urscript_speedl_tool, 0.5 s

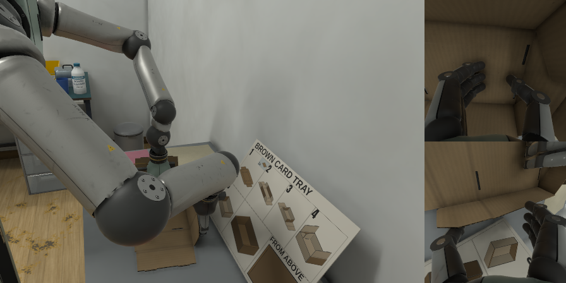R 5 606 713, -11 86 49, -20 -50 84, 105, tips 0 -62 145, 23 60 147, 0 61 147, -23 61 147. L -138 650 839, 1 100 0, -22 0 97, 37, tips 0 29 144, 23 -26 146, 0 -26 146, -23 -25 146. Base. Camera 670, 3 45 89, 100 -8 0

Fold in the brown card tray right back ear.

speedl(in_tool([0.050, 0.009, -0.015, 0.01, -0.15, 0.26]), a=5) # right
rq_move(42) # right
set_thumb([0.000, -0.002, -0.002]) # right
set_index([0.000, 0.000, 0.000]) # right
set_middle([0.000, 0.000, 0.000]) # right
set_ring([0.000, 0.000, 0.000]) # right
speedl(in_tool([0.000, 0.000, 0.000, 0.00, 0.00, 0.00]), a=5) # left
rq_move(175) # left
set_thumb([0.000, 0.000, 0.000]) # left
set_index([0.000, 0.000, 0.000]) # left
set_middle([0.000, 0.000, 0.000]) # left
set_ring([0.000, 0.000, 0.000]) # left
set_base([0.000, 0.000, 0.000])
